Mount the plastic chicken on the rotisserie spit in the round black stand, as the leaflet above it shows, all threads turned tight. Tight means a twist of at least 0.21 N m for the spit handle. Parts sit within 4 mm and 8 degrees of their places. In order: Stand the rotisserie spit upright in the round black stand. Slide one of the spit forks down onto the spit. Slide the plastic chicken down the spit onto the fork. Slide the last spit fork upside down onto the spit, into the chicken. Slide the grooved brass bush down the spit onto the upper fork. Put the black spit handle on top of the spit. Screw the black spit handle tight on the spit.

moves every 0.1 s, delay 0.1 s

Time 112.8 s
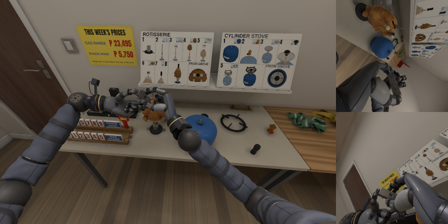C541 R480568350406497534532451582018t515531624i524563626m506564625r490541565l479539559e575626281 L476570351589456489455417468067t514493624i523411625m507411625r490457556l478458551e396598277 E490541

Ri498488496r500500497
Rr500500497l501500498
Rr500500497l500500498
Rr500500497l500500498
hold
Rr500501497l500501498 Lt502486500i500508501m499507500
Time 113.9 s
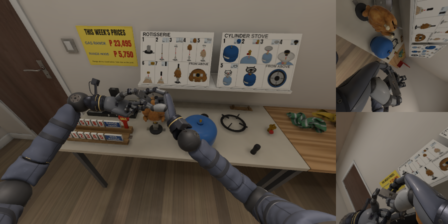C541 R480568350406497534532452582017t515531624i524563626m506563625r490542556l478542551e575626281 L476569352589456489455417468072t514496624i523409625m506408625r490457556l478458551e396598277 E490541

Rt503519494r500502499 Lt500508500i500493500m500493500r500502504l500502503
Li500496500m500496500r500501504l500501503
Lr500502507l501502506
Lt501501500l501501503
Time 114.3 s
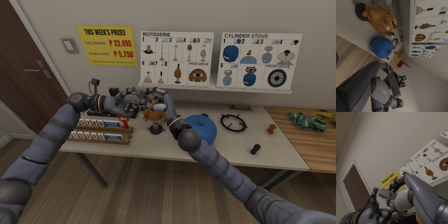C541 R480568350406497534532452582017t515531624i524562626m506563625r490543555l478542551e576626281 L476569352589456489455417468085t514503624i523403625m506403625r490459560l478460554e396598277 E490541

Lr500500504
Lr500500502l500500502
Lr500500502
Lr500500502
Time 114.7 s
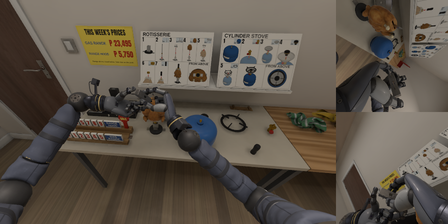C541 R480568350406497534532451582017t515531624i524562626m506563625r490543555l478542551e576626281 L476569352589456489455417468085t515503624i523403625m506403625r490459565l478460558e396598277 E490541

Lr500500502l500500502
R500499501500500499500
R500500508497500494500
R501502516493500489500 L500500500t500502500i500498500m500498500
R502503520491501486500e524462539 L496502503l501501500
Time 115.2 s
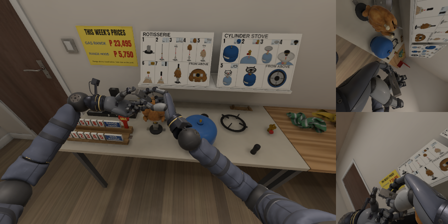C541 R480569353406503534529452583017t515531624i524562626m506563625r490543555l478542551e580620288 L476569352589456489455417468085t515503624i523403625m506403625r490459566l478460559e396598277 E490541

R502503521490501485500e521459538 L490503506t500503500i500497500m500496500
R501504522490501484500e515459534 L486503507t500503500i500499500
R501505523490501484500e510460530 L484503508t500503500i500500501m500497500
R501505523490501484500 L482504510i500504502
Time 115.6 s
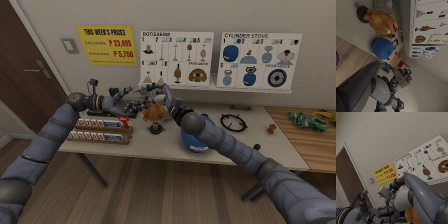C541 R480571361410528533520460589017t518530625i524563626m506561624r490543555l478542551e587604302 L472571354589456489455417468095t515508624i524395624m506399625r490459566l479461559e395597277 E490541

R501503522490501484500 L481506511
R501503521490501484500 L483506509i500501500
R500503521490501484500 L487504507
R499503522490501484500 L493502503
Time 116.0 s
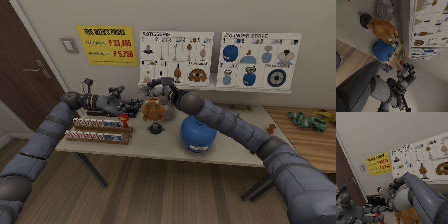C541 R481574371420553528514470594017t517531624i524563626m506562624r490543555l478542551e586589312 L464573358589456489455417468095t515509624i524398626m506398625r490459566l479461559e396596279 E490541

R500503522490501484500
R500505522490501485500 L500500500
R499505522490501485500
R499506522490501485500e479473514
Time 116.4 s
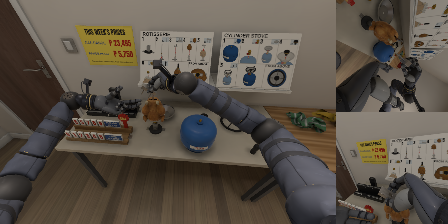C541 R482577381435573519509482598017t517531624i524563626m506562624r490543555l478542551e579578319 L463574359589456489455417468096t515509624i524398625m506398625r490459566l479461559e396596279 E490541

R499507522490501485500
R499509523490501484500
R498510523491501485500t500520493m499494498
R499509520492501487500
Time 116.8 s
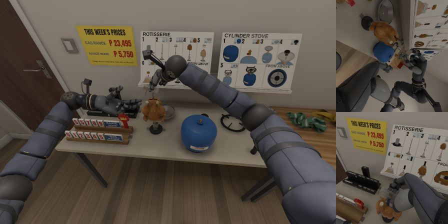C541 R482581390454588507508496600017t517531624i524563626m506562624r490543555l478542551e567568324 L463573359589456489455417468096t515509624i524398625m506398625r490459566l479461559e396596279 E490541

R499508515494501490500
R500504508497501494500
hold
hold
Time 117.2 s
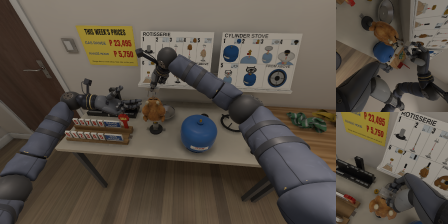C541 R482584395465594500509503600017t515531624i524563626m505563625r490543555l478542551e560564325 L463573359589456489455417468096t515509624i524398625m506398625r490459566l479461559e396596279 E490541

hold
R499502504500498500500
R498505508500497500500
R498507507
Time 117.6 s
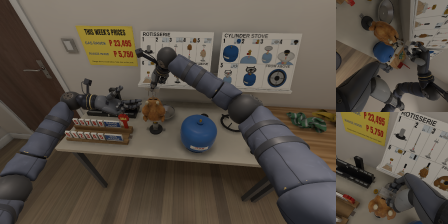C541 R482585396465594500507503600017t515531624i524563626m505563625r490543555l478542551e559564325 L463573359589456489455417468096t515509624i524398625m506398625r490459566l479461559e396596279 E490541

R500507503
R501508500
R500509500
R500511500
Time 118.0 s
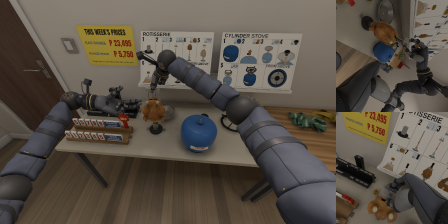C541 R482588398465594500506502600017t515531624i524563626m505563625r490543555l478542551e559566325 L463573359589456489455417468096t515509624i524398625m506398625r490459566l479461559e396596279 E490541

R500512500
R501517500500500500500
R501524500
R501526501
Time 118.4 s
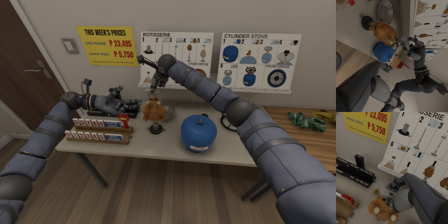C541 R481592398464593501506502600017t516531624i524563626m505563625r490543555l478542551e560569325 L463573359589456489455417468096t515509624i524398625m506398625r490459566l479461559e396596280 E490541

R500520501t500512496e503508498
R501513500m500496498e502502500
R501513501i500500501m500495498e501504499
R501509502m500493498
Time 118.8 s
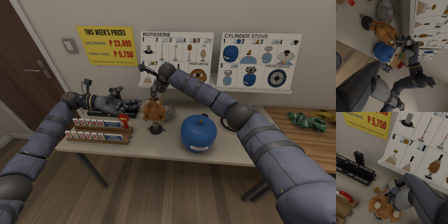C541 R481599398464593501506502600000t517543621i522552622m505559623r490543555l478542551e561571325 L463573359589456489455417468096t515509624i524398625m506398625r490459566l479461559e396596279 E490541

Rt498506498i500499500
Ri500496499
R502507500t496507498
Rt495508498
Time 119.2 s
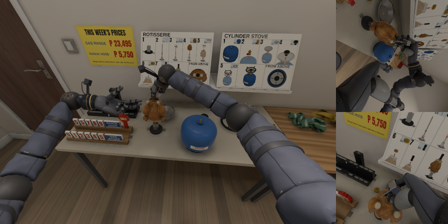C541 R481600398464593501506502600000t519542621i523552623m505557623r490544555l478542551e560572325 L463573359589456489455417468096t515509624i524398625m506398625r490459566l479461559e396596279 E490541

Rm500493497
Ri499496499
Rt495509497m500492497
R501505501
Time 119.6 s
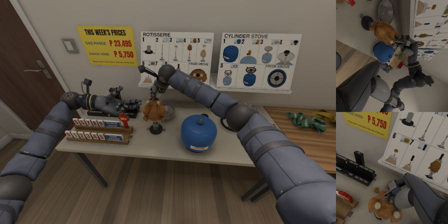C541 R481600398464593501506501600000t518541623i523552624m506557623r490544555l478542551e561572325 L463573359589456489455417468096t515509624i524398625m506398625r490459566l479461559e396596279 E490541

R501502500t495511496i499495498
R501499500
R500498499t496512495
Rm500492497
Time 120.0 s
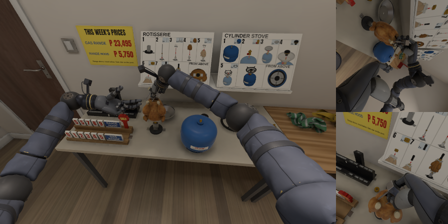C541 R481600397465594500506502600000t516541623i523551624m506556623r490543555l478542551e560571324 L463573359589456489455417468096t515509624i524398625m506398625r490459566l479461559e396596279 E490541

hold
R501499500t496506498i500498500m500494498
hold
Rt497507497i500498499
Rt497506498i500499499m500495498
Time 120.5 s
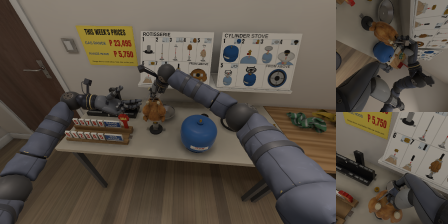C541 R481600397465594500506502600000t515540624i523551624m506556624r490543555l478542551e560571324 L463573359589456489455417468096t515509624i524398625m506398625r490459566l479461559e396596279 E490541

Rt498504498i500500499m500497498
R501497500t499502500i500502501m500499500r500500501
R501495500t500501500i500503501m499500500r500499502l501499501
R500493499t500501500r500499503l501499502
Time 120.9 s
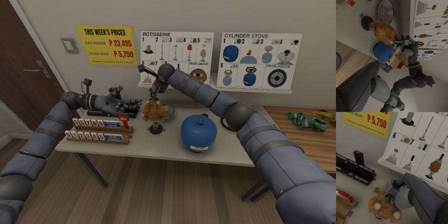C541 R481599397465594500506502600002t514539624i523553625m506557624r490543556l478541551e560571324 L463573359589456489455417468096t515509624i524398625m506398625r490459566l479461559e396596279 E490541

R500493499i500499500m500499500r500499503l501499503
Rt501502500r500499503
R500498500t501501500l500499502
Ri500500501r500499502
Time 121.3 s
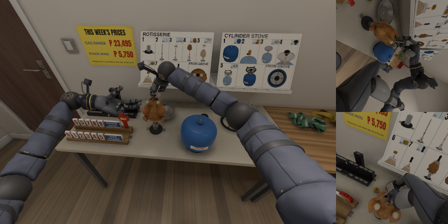C541 R481597397465594500506502600002t515538624i523553625m506557625r490542560l479540554e560570324 L463573359589456489455417468096t515509624i524398625m506398625r490459566l479461559e396596279 E490541

Rt501502499l500500502
Rr500499502
R500499499i500498499
R500497499t501502500
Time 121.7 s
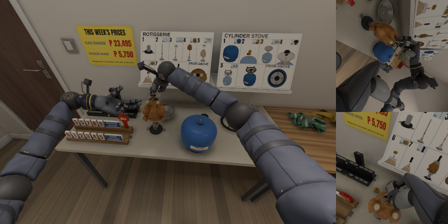C541 R481597397465594500506502600003t515538624i524554626m506557625r490541562l478540556e560570324 L463573359589456489455417468096t515509624i524398625m506398625r490459566l479461559e396596279 E490541

R500495500i500499499
R500493500
R500494500r500500501l501499501
R500496500m500500501
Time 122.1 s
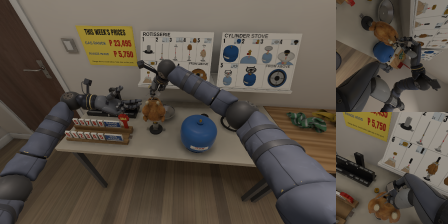C541 R481595397465594500506502600002t516538624i524553625m506557625r490540562l479540556e560569325 L463573359589456489455417468096t515509624i524398625m506398625r490459566l479461559e396596279 E490541

hold
hold
R501500499
hold
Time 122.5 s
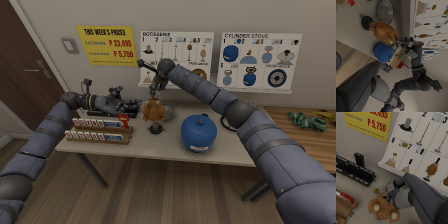C541 R481595397465594500506502600002t516538624i524553625m506557626r490540563l479539557e560569325 L463573359589456489455417468096t515509624i524398625m506398625r490459566l479461559e396596279 E490541

hold
R500496500
R500492500
R500488500
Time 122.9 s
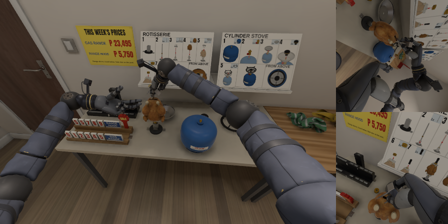C541 R481593397465594500506502600002t516538624i524553625m506557626r490540563l479539557e560568325 L463573359589456489455417468096t515509624i524398625m506398625r490459566l479461559e396596279 E490541

R500486500
R500485500
R500486499
R500491499
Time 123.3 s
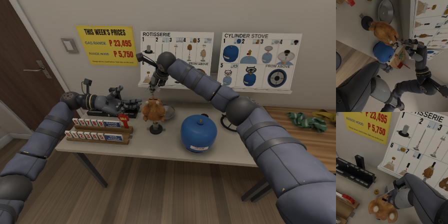C541 R481587397465594500506502600002t516538624i524553625m506557626r490540563l479539557e559565325 L463573359589456489455417468096t515509624i524398625m506398625r490459566l479461559e396596279 E490541

R500497500
hold
hold
L507507498497498497500
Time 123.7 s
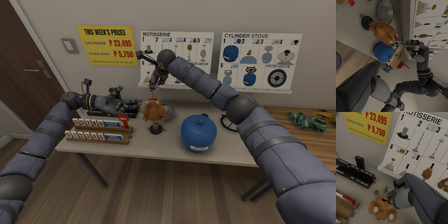C541 R481587397465594500506502600002t516538624i524553625m506557626r490540563l479539557e559565325 L463573359589456489455417468096t515509624i524398625m506398625r490459566l479461559e396596279 E490541

L515515496495495494500t500499500i500501500
L522523495493493492500
R501499498 L526526495493492490500m500501500
R505497489500498500500 L528528494492491489500
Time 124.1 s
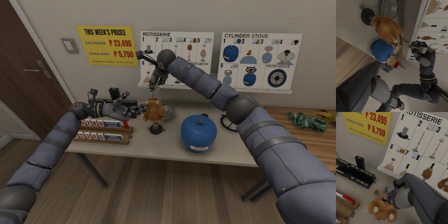C541 R481587397465594500506502600002t516538624i524553625m506557626r490540563l479539557e559565325 L472582358584446502448419471094t515508624i524399625m506398625r490459566l479461559e399606273 E490541

R509495477500496500500 L528528494492491489500
R514496464500493500500e533505496 L527526494492492490500e514524481
R517499456500491500500m500500499e539507493 L526524494492493491500
R519502452500491500500e540510490 L520519495494494493500
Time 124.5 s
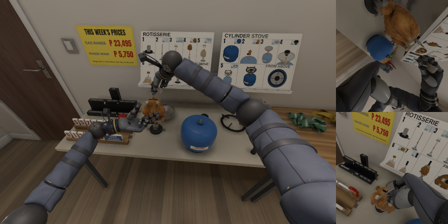C541 R486585383465594497497502600002t516539624i524553625m506557625r490540563l479539557e572568323 L483593356573435519440425474094t515508624i524399625m506399625r490459566l479461559e405617265 E490541

R518505452499491500500e538511488 L513512496496496495500
R517506454499491500500 L505506499
R515506458499491500500
R511504468499493500500 L500500500500499500500
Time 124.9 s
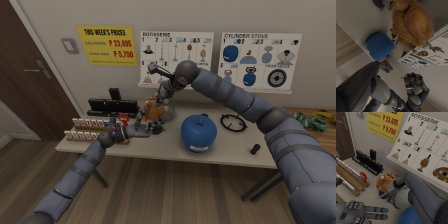C541 R493588363465593493484502599002t516539624i524553625m506557625r490540563l479539557e586572318 L486596355570432524437426474094t515508624i524399625m506399625r490459566l479461559e408620262 E490541

R507502479499495500500
R503501490 L499500500500500500500
L499500500
hold
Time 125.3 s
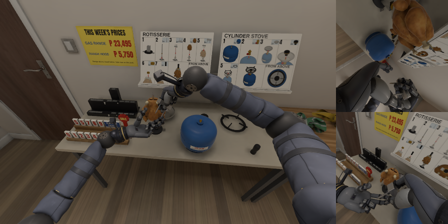C541 R495589358465593491480502598002t516539624i524553625m506557625r490540563l479539557e590573316 L486596355570432524437426474094t515508624i524399625m506399625r490459566l479461559e408620262 E490541

Ri500499500
L501498500
L506493502
L511487504500500501500
